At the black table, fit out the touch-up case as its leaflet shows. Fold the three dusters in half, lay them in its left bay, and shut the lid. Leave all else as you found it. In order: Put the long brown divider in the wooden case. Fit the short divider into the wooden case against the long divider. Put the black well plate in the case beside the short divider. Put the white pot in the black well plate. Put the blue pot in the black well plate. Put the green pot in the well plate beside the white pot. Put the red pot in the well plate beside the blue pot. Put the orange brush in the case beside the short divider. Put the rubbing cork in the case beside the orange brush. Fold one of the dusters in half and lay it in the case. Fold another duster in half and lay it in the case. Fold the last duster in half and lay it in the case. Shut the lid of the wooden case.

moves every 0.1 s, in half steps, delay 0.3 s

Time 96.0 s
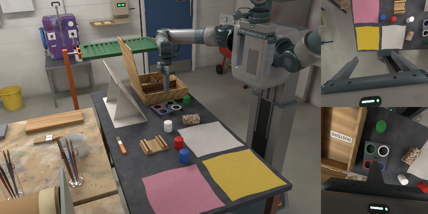C528 R500667612499600499558500418000e500604698 L583591489500600500453500588128e662518458

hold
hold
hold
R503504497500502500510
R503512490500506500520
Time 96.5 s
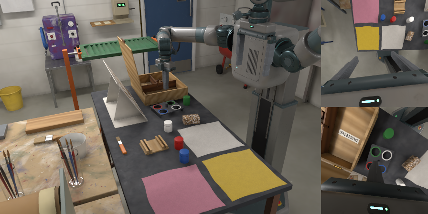C528 R499666616500600499565499424000e503603701 L583591489500600500453500588128e662518458

R502528480500512500500
R503540470500516500516
R503548463500518500500
R503552463500520500504
R503558472501516503500
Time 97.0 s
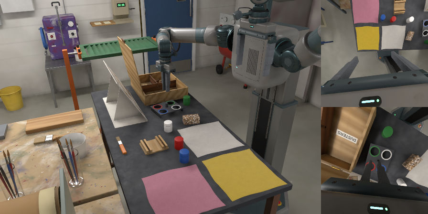C528 R499670614500600500560500420036e501605699 L583591490500600500453500588128e662518458

R504560480501512503500
R504558489
R504554495498502499494
R503546499
R502538501500500500495
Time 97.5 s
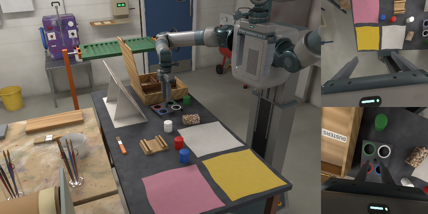C528 R500682608500600501552501414040e498612692 L583591489500600500453500588128e662518458

R500530500
R500524500
R502514501
hold
hold
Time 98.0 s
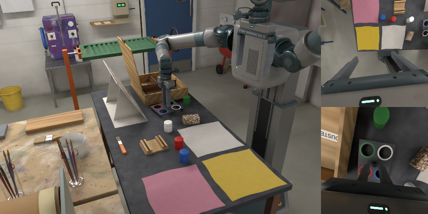C528 R500691608500600501551500414030e499616692 L583591490500600500453500588128e662518458

hold
R502498501500500500470
hold
hold
hold
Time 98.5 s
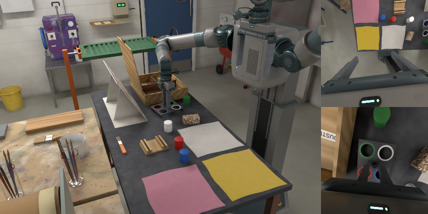C528 R500692608500600500551500414016e499617692 L583591490500600500453500588128e662518458

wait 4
R503494499
R503490499
R503484499
R502480501e497486503
R502480501
R502482501
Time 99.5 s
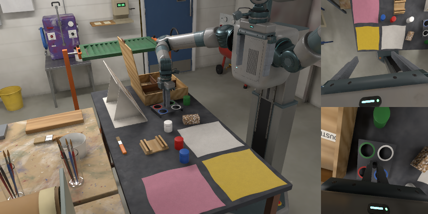C528 R500691608500600501551500414015e499617692 L583591490500600500453500588128e662518458

R502488501
hold
hold
hold
R502488501
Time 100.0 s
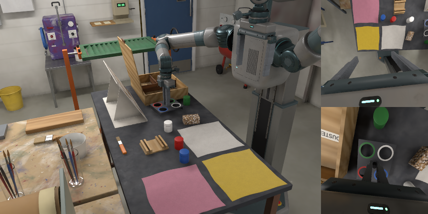C528 R500688608500600501551500414015e499614692 L583591490500600500453500588128e662518458

R502480501
R502466501
R502460501
R504452501500498500500
R506450502
R507446504500496500500
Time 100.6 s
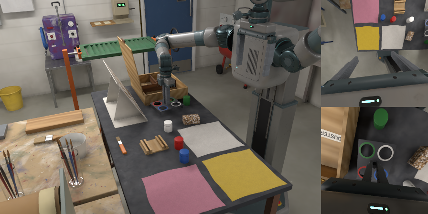C528 R500685608500600501551500414015e498613692 L583591490500600500453500588128e662518458

R508444507500494500500
R506448514500492500500
R505454523500488500500
R501466536500480500500
R495474547500472500500
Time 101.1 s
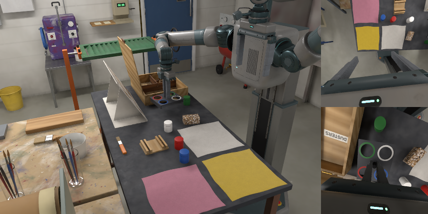C528 R501674608500600500554500416015e498608693 L583591490500600500453500588128e662518458

R491486562500466500500
R489492574500460500500
R486496582500458500500
R486496584500458500500
R484496583500458500500
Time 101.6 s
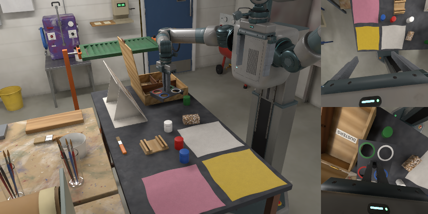C528 R500668617500600500568500427015e505604704 L583591490500600500453500588128e662518458

R484496583502458501500
R480496582502458501500
R478496581502458501500
R475496578500458500500
R474496576500460500500
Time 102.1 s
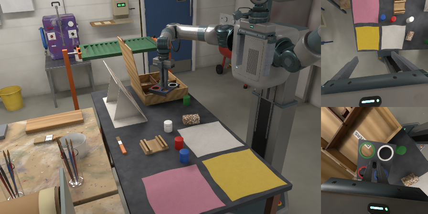C528 R496668635500600500588500452015e518600718 L583591490500600500453500588128e662518458

R470496574500464500500
R467496576501468503500
R463496576501470503500
R460496573501470503500
R457494570502470501500
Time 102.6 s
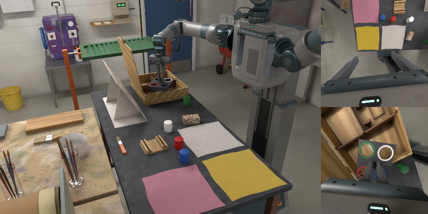C528 R490668652501600500598499479015e530596727 L583591490500600500453500588128e662518458

R455496569502470501500
R455496569500470500500
R455496569500470500500
R455496569501470503500
R453496569501470503500
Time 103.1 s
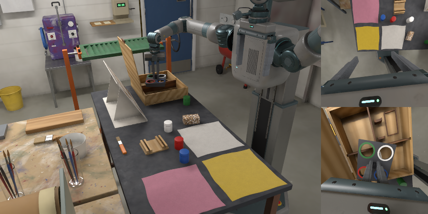C528 R479668669500600500600500504015e536593731 L583591490500600500453500588128e662518458

R453496569501470503500
R453496567502470501500
R458498558502474501500
R461500549502478501500
R465504537501486503500
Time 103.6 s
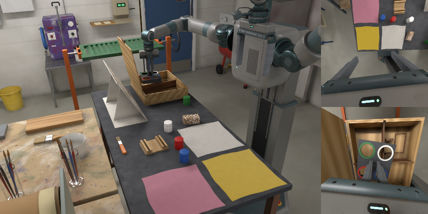C528 R470667682500600500597500524015e538592732 L583591490500600500453500588128e662518458

R468510528
R476514517
R482518511
R490516505500500500500
R497514501
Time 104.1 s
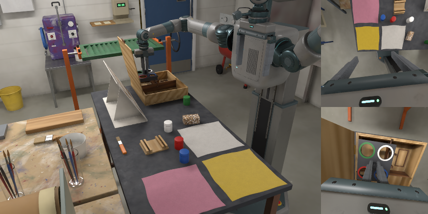C528 R461669692499600500593500536015e536593731 L583591490500600500453500588128e662518458

R502508501
hold
hold
hold
hold
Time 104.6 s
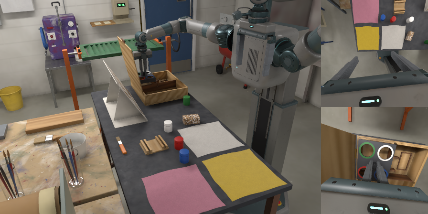C528 R459673693500600500593500536015e535594730 L583591490500600500453500588128e662518458

hold
R503496497
hold
R503496497500498500500
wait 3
R504500499
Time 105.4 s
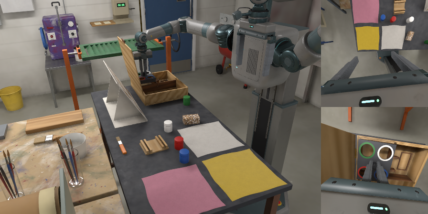C528 R459673693500600500593500536015e535594730 L583591490500600500453500588128e662518458

R504506499
R504512499
R503516499
R501514498
R501512498
hold
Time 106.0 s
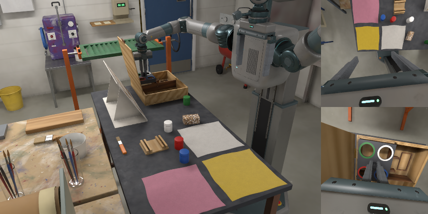C528 R459675693500600500593500537015e535594730 L583591490500600500453500588128e662518458

hold
hold
hold
R504502501
R504506501
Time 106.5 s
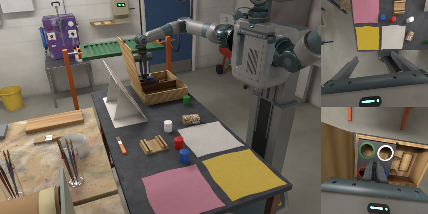C528 R459677692500600500593500537015e534595730 L583591490500600500453500588128e662518458

R504510501
R503512499
R503512499
R503514499
R503512499
R503510499
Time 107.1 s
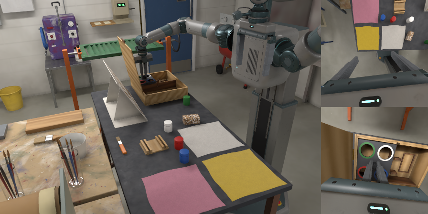C528 R459680693500600500593500537015e534595730 L583591490500600500453500588128e662518458

hold
hold
hold
R504504499
R502512501
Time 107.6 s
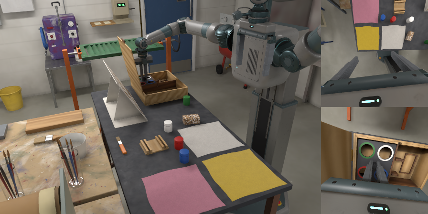C528 R459682693500600500593500537015e534595730 L583591490500600500453500588128e662518458

R502520501
R503522499
R503522499
R503522499
R503520499
R503518499
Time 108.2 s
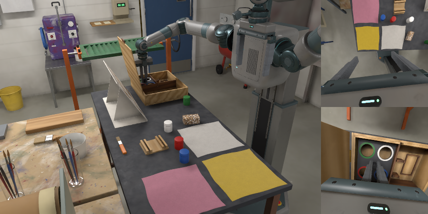C528 R459687693500600500593500537015e533596729 L583591490500600500453500588128e662518458

R503512499
hold
hold
hold
R503502499
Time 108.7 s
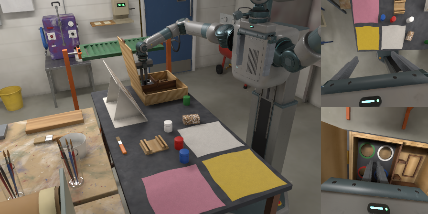C528 R459689693500600500593500537015e532597729 L583591490500600500453500588128e662518458

R503498499500500500515
hold
hold
hold
hold
hold
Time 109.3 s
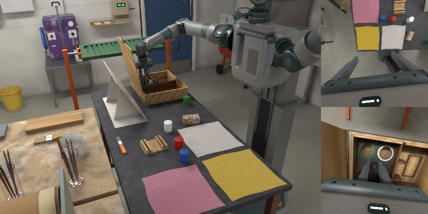C528 R459689693500600500593500537030e532597729 L583591490500600500453500588128e662518458

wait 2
R502488501
R502476501
R503456499
R505440497
R514428488500504500500
R529424476500506500504
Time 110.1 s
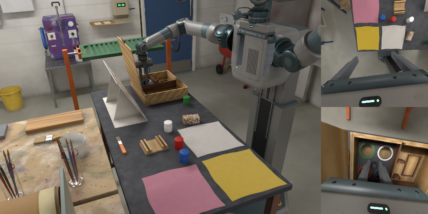C528 R459686693500600500593500537030e533596729 L583591490500600500453500588128e662518458

R548426455500512500500
R565434435500516500504
R570446418498522499500
R571460403494526498505
R568476394492530498500
